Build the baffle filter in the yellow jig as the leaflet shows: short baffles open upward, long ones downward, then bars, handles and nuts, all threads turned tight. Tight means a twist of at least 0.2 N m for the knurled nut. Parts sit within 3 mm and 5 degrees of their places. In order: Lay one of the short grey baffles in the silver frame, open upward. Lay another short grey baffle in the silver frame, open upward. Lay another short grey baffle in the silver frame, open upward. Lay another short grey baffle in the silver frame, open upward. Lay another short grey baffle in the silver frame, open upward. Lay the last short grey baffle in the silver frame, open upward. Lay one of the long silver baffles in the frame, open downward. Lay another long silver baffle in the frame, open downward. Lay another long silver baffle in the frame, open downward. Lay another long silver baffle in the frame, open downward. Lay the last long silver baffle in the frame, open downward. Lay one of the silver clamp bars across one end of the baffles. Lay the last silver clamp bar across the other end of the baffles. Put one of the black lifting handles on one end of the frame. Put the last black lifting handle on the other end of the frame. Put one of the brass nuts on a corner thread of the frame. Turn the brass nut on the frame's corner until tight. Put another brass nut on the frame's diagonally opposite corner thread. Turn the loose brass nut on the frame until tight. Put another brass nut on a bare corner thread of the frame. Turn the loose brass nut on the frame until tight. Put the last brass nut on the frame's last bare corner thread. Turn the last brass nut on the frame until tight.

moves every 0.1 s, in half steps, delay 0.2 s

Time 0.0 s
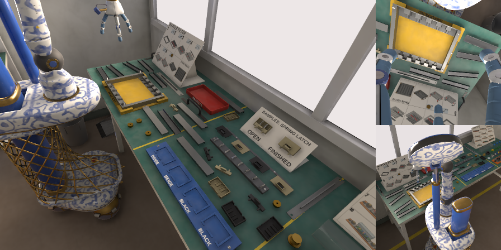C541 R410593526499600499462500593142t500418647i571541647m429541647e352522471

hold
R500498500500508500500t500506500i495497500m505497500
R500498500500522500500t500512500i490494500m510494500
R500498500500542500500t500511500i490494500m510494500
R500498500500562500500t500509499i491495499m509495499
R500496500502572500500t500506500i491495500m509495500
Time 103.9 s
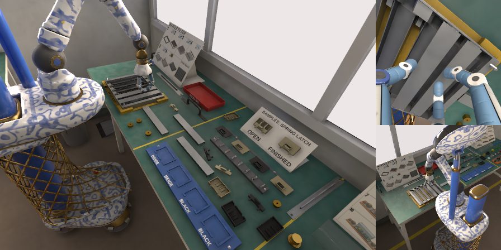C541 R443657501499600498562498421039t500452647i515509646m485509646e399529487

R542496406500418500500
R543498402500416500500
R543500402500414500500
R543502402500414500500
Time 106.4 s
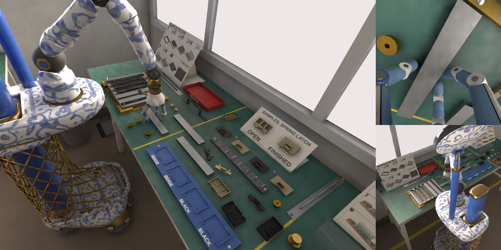C541 R465668454500600500585500552038t500453647i515508646m485508646e426534449

Rt500509502i494498500m506498500
Ri495497500m505497500
Rt500510501i496495500m504495500
Rt500512500i496492499m504493499
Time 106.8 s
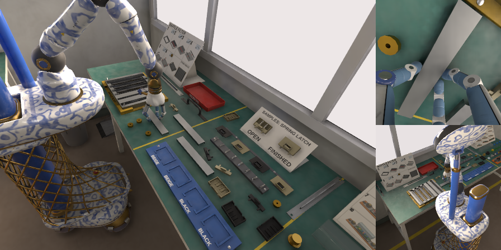C541 R465668454500600500585500552027t500461648i510508648m489508648e426534449

hold
hold
Ri500497498m501496498
Ri503497499m499495498
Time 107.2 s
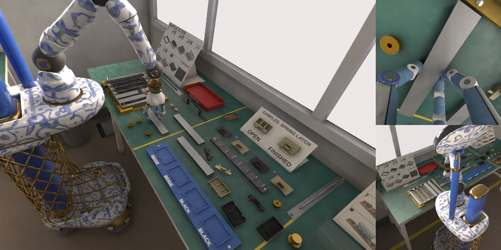C541 R465668454499600500585501552025t500461651i509507650m491507649e426534449

Ri504496499m498494498
Ri503493498m499492497
R502504502i501490497m500489496
R502490502i498488496m503487495
R500472500
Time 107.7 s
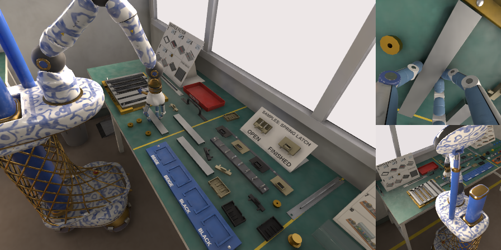C541 R465668454499600499585501552026t500462651i510507648m490507648e426534449

R498452500i496499499m503498499
R497442505500502498500i493499498m505498499
R484444527500520500500i491498497m507497498
R466450556500542500500t500511499i492494497
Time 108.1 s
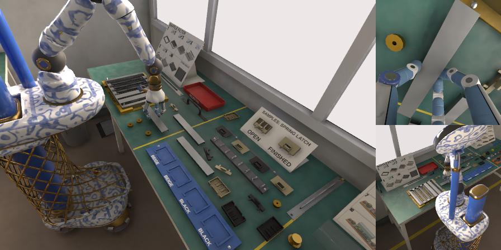C541 R465661454500600500585500552025t500461651i509506648m491506648e420529449

R447466587498566500500t500511499i494490496m507490496
R432484610498582502500i495486494m507487494
R428496619500590502500
R428498621500594502500
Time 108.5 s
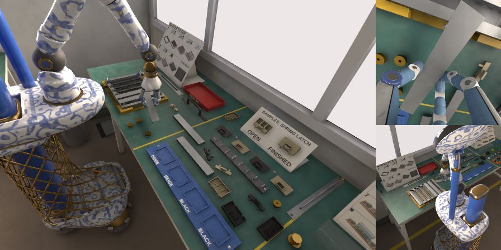C541 R458652465501600499596500526023t500463652i506508648m492508648e411523456

R426500621500594502500
R426502619501592504500i501499499m501499498
R431508612502588502500i502499499
R439514599502578502500i502497499m500498498
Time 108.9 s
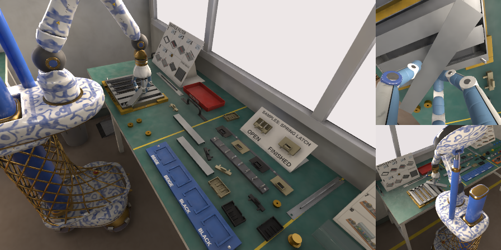C541 R441652493499600498588500453022t500460652i506505647m493505648e398523477

R456522570500556502500t500512499i501493498m501493497
R476526540500532502500i500490498m501489497
R490518516502514502500i498488498m502488497
R497506505
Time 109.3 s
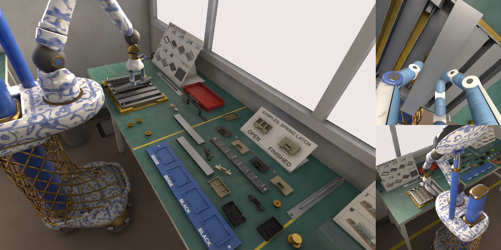C541 R430655510497600499558500419023t500463652i508507647m493508647e392525486

hold
hold
R505506491511502508500
R509512482520504513500
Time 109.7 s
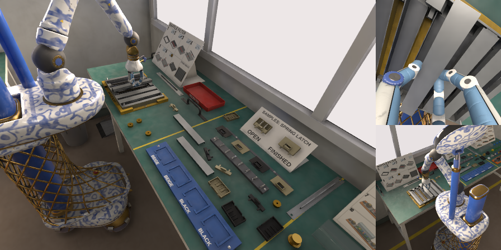C541 R429657512497600500553501415022t500461653i507505647m492505647e393527488

R510510484517502507500
R503504493506500499500
R496502501499500494500
R498504500499500492500
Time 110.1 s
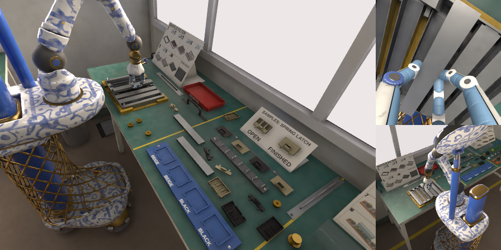C541 R430659510491599509551512415022t500460653i507505647m492505647e400527483

R498504500499500492500
R498506500497500492500
R496504499497500494500
R496504499495502495500
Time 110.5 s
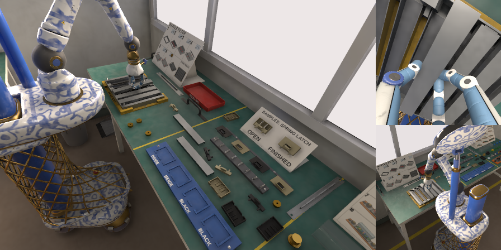C541 R430660510496600508552509415022t500460653i507505647m492505647e398526484

R498502498495502497500
R496502501495500497500
R498502498496500499500
hold
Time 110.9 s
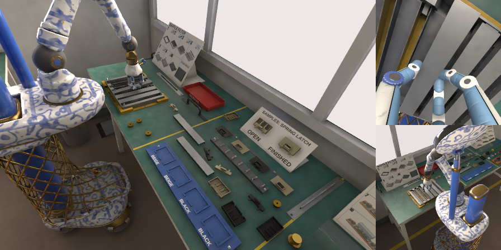C541 R429661510500600505551504414022t500460653i507505648m493505647e395527487

R498502500498500502500
R500500500
R500500500
hold
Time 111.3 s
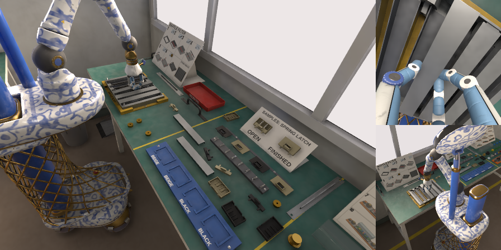C541 R429661510500600503551503414022t500460653i508505648m493505647e395527488

hold
Rt500489499i505503500m495503500
Rt500494497
Rt500494497i505503500m495503500
Rt500494497i505503500m494503500
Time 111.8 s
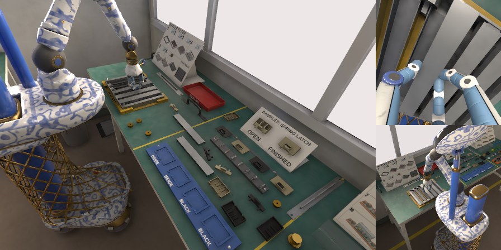C541 R429661510500600503551503414027t500456653i509505647m492505646e395527488

Rt500493497i503502500m496502500
Rm498501500
Rt500498499
hold
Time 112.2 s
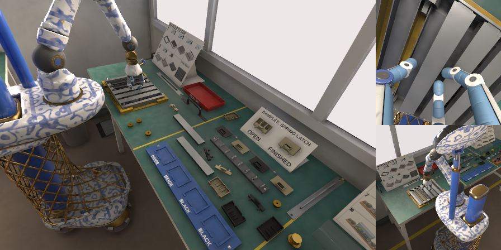C541 R429661510500600503551503414039t500449649i514508647m486508646e395527488

Ri499500500
hold
hold
Rt500506498i496498499m504497500
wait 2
Ri499499500m502499500
hold
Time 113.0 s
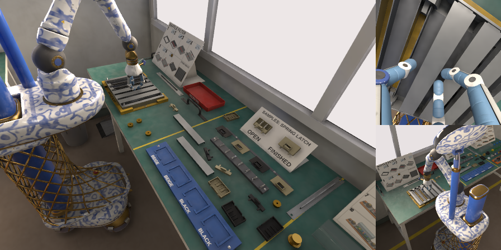C541 R429661510500600503551503414034t500452647i511507647m488507647e395527488

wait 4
R500494500
R502486498
R506478489500504500500
R516474473500508500500
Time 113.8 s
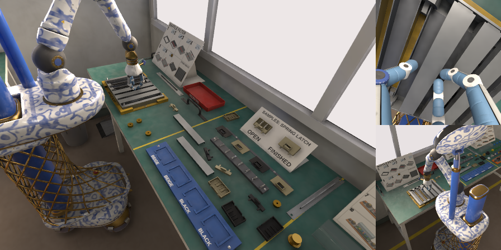C541 R429661510500600503551503414031t500453646i510506647m490506647e394527487

R534478446500518500500
R554486417500530500500
R567494396498538500500
R571498388498540500500
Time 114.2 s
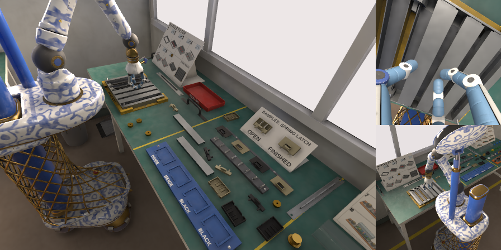C541 R434656502500600504543503410031t500453646i510506647m490506647e396524481

R573500385498542500500
R575500383498542500500
R573500385498542500500
R573500385498540500500
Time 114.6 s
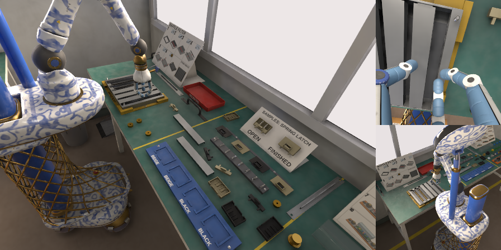C541 R448655481501600503518503402031t500453646i510506647m490506647e403524475

R573500385498540500500
R573500385498542498500
R573500385498542498500
R573498385498542500500
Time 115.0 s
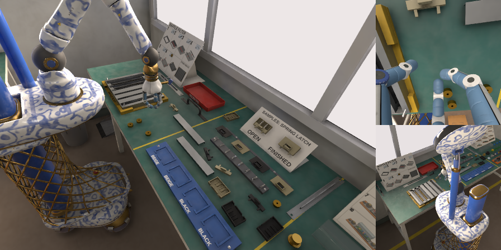C541 R465656454500600502484502401031t500453646i510506647m490506647e417530466

R573498385498542500500
R573500387498540498500
R571500388500540498500
R571500386500542498500
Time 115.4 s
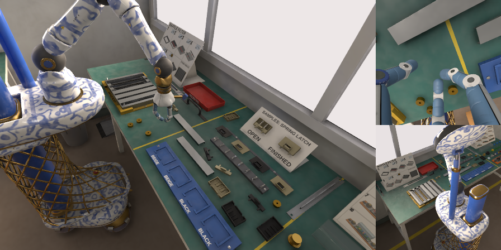C541 R479655433500600501458501409031t500453646i510506647m490506647e426537461

R573500385500542498500
R573502387498540500500
R569508396498538500500
R561516409500534498500
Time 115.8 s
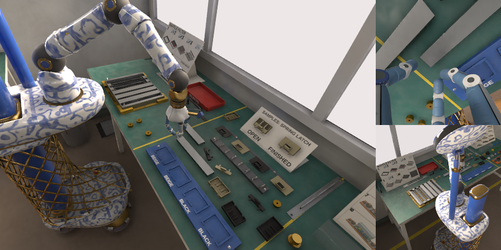C541 R496655406500600501430500428031t500453646i510506647m490506647e441554445

R541524439499524496500
R523528466499512496500
R510518488500504498500
hold
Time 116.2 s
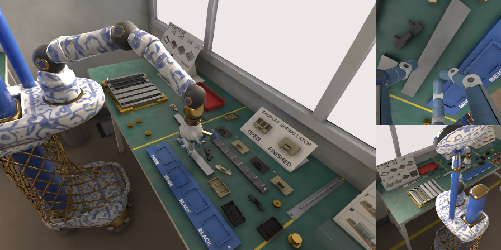C541 R506658390499600500417499444031t500453646i510506647m490506647e445566435

hold
R500500502
Ri505503500m495503500
hold
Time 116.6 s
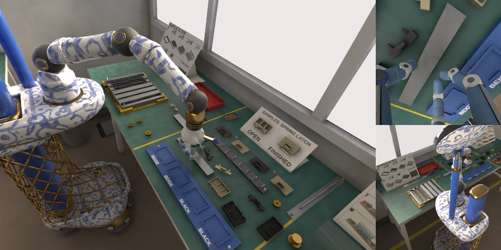C541 R507661389500600500416500445031t500453646i510506647m490506647e446569433

hold
hold
hold
hold
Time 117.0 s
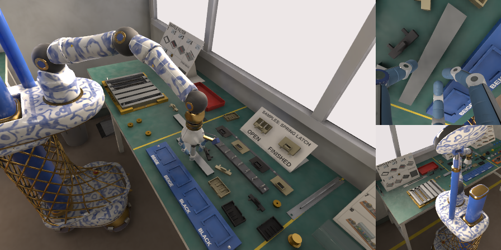C541 R507661389500600500416500445037t500453646i514508646m486508646e446569433

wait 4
R509514503
R515530506
R513536504
R504530501
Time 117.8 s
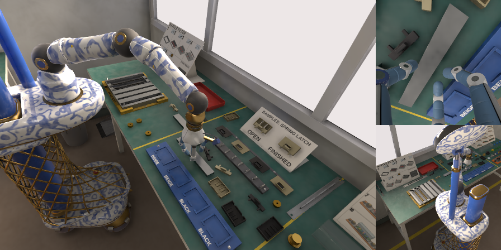C541 R509664389500600500416500445039t500453646i515509647m485509647e447572433

R498518500
R500506500
hold
hold
